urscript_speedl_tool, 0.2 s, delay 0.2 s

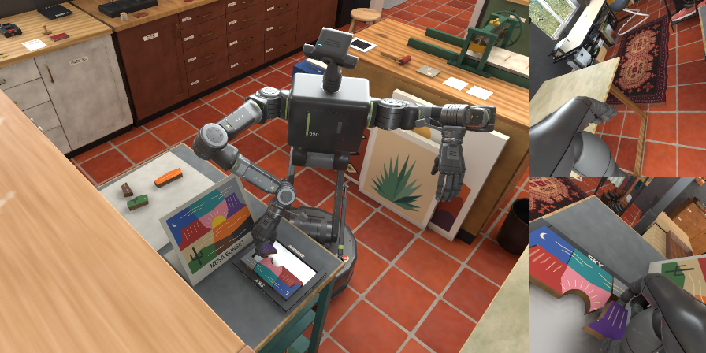R 17 1142 851, 0 100 0, -71 0 -70, 30, tips 15 16 124, 15 77 125, 6 45 63, -10 42 56, -22 42 51. L 564 872 908, 0 100 0, 14 0 99, 96, tips 15 12 123, 21 -106 124, 4 -106 125, -13 -107 122, -28 -104 102. Base. Camera 1913, 1 68 73, 100 -1 0

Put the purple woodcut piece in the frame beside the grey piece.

speedl(in_tool([0.002, 0.002, 0.020, 0.00, 0.00, 0.00]), a=5) # right
rq_move(217) # right
set_thumb([0.000, 0.000, 0.000]) # right
set_index([0.000, 0.000, 0.000]) # right
set_middle([0.000, 0.000, 0.000]) # right
set_ring([0.000, 0.000, 0.000]) # right
set_little([0.000, 0.000, 0.000]) # right
speedl(in_tool([0.000, 0.000, 0.000, 0.00, 0.00, 0.00]), a=5) # left
rq_move(0) # left
set_thumb([0.000, 0.000, 0.000]) # left
set_index([0.000, 0.000, 0.000]) # left
set_middle([0.000, 0.000, 0.000]) # left
set_ring([0.000, 0.000, 0.000]) # left
set_little([0.000, 0.000, 0.000]) # left
set_base([0.000, 0.000, 0.00])
